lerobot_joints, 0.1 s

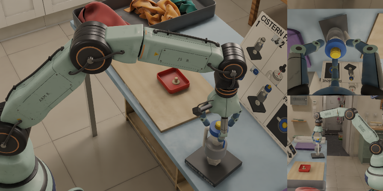R joints 24 28 66 5 76 -90, 524 -222 177, 0 1 -100, 42 91 1, 62, tips 0 -39 147, 33 20 147, -34 19 147. Torso joints 160. Base. Camera -10 -906 1131, 28 66 -70, 91 -40 -1
{"j1.pos": 23.8, "j2.pos": 27.7, "j3.pos": 66.3, "j4.pos": 5.0, "j5.pos": 75.8, "j6.pos": -89.7, "grip.pos": 43, "thumb_x.pos": 0.0, "thumb_y.pos": -38.8, "thumb_z.pos": 146.6, "index_x.pos": 33.4, "index_y.pos": 19.7, "index_z.pos": 146.6, "middle_x.pos": -33.8, "middle_y.pos": 19.2, "middle_z.pos": 146.8, "t1.pos": 159.8, "forward.pos": 0.0, "left.pos": 0.0, "turn_left.pos": 0.0}

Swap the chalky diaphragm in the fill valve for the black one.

{"j1.pos": 23.7, "j2.pos": 27.8, "j3.pos": 66.1, "j4.pos": 5.0, "j5.pos": 76.0, "j6.pos": -111.7, "grip.pos": 44, "thumb_x.pos": 0.0, "thumb_y.pos": -39.2, "thumb_z.pos": 146.6, "index_x.pos": 34.0, "index_y.pos": 19.8, "index_z.pos": 146.6, "middle_x.pos": -33.7, "middle_y.pos": 19.1, "middle_z.pos": 146.8, "t1.pos": 159.8, "forward.pos": 0.1, "left.pos": 0.0, "turn_left.pos": 0.0}
